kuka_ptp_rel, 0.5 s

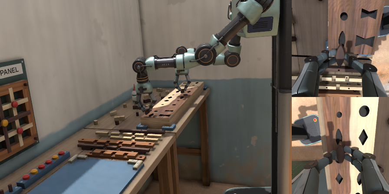R joints 3 10 105 19 -105 19, 439 -257 111, 3 14 -99, 97 -24 -1, 16, tips 0 -17 146, 12 16 147, -12 17 147. L joints 42 -5 48 4 -91 -11, 618 157 110, -4 -14 -99, -97 24 0, 17, tips 0 17 145, 12 -17 147, -12 -16 146. Torso joints 863. Base. Camera 397 1647 534, 14 -96 -23, -99 -12 -9

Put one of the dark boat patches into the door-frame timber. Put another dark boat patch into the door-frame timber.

R: PTP_REL {A1 0.34, A2 0.08, A3 -0.58, A4 0.14, A5 0.12, A6 -0.08}
R: GRIP(1.7)
L: PTP_REL {A1 0.59, A2 -0.08, A3 -1.21, A4 -0.08, A5 0.52, A6 0.06}
L: GRIP(1.8)
SET_base({forward -0.6, left 0.3, turn_left 0.00})
